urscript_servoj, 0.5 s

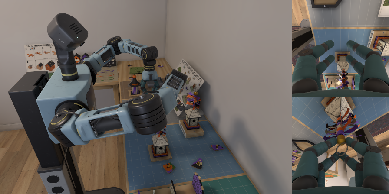R joints 113 25 -108 92 -48 81 7, 414 -20 1093, -30 19 -93, -62 -79 3, 13, tips 18 -13 130, 19 16 130, -19 4 130, -19 -7 131. L joints 115 52 -100 116 -73 92 62, 412 188 1111, 0 0 -100, 100 -2 0, 24, tips 18 20 131, 19 -20 131, -19 -21 131, -19 20 131. Torso joints 747. Base. Camera 248 -726 1636, 13 85 -52, 99 -16 -1
servoj([1.9657, 0.4399, -1.8770, 1.6051, -0.8458, 1.4059, 0.1278]) # right
rq_move(226) # right
set_thumb([0.018, -0.013, 0.130]) # right
set_index([0.019, 0.016, 0.130]) # right
set_middle([-0.019, 0.004, 0.130]) # right
set_ring([-0.019, -0.007, 0.131]) # right
servoj([2.0030, 0.9081, -1.7459, 2.0213, -1.2693, 1.6140, 1.0738]) # left
rq_move(200) # left
set_thumb([0.018, 0.020, 0.131]) # left
set_index([0.019, -0.020, 0.131]) # left
set_middle([-0.019, -0.021, 0.131]) # left
set_ring([-0.019, 0.020, 0.131]) # left
set_torso([0.747])
set_base([0.000, 0.000, 0.0000])

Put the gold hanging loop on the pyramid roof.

servoj([2.0120, 0.5014, -1.8916, 1.6980, -0.8642, 1.3051, 0.3061]) # right
rq_move(199) # right
set_thumb([0.018, -0.019, 0.130]) # right
set_index([0.019, 0.023, 0.131]) # right
set_middle([-0.019, 0.013, 0.131]) # right
set_ring([-0.019, -0.016, 0.131]) # right
set_index([0.019, -0.021, 0.131]) # left
set_base([0.000, 0.000, -0.0004])
